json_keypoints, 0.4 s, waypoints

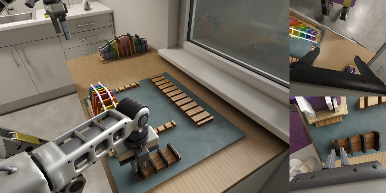R 327 -484 53, 0 1 -100, 98 -22 0, 16. L 391 104 294, 0 0 -100, 0 100 0, 110. Base. Camera 179 -728 528, 48 63 -61, 77 -64 -5
{"right": {"points": [327.3, -484.5, 173.0, 309.7, -479.8, 53.1, 345.0, -487.8, 53.0]}, "left": {"points": [390.7, 103.6, 413.6, 390.5, 168.5, 293.6, 390.7, 38.5, 293.7]}, "base": [0.0, 0.0, 0.000]}

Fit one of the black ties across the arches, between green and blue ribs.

{"right": {"points": [328.2, -484.1, 168.0, 318.4, -481.2, 48.0, 338.1, -485.7, 48.0]}, "base": [0.0, -0.1, 0.000]}
